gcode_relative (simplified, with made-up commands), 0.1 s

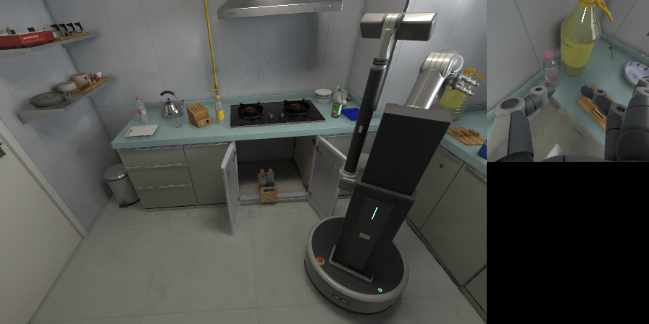R 831 -200 1095, 75 -23 -62, -26 -96 3, 48, tips 0 -37 175, 30 122 159, 0 34 178, -30 124 157. Base. Camera -1037 100 1605, 66 47 -59, 54 -84 -6

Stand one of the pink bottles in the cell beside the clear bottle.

G91 G1 X23.0 Y8.4 Z1.3 A0.1 B-1.1 C0.6 S47.8
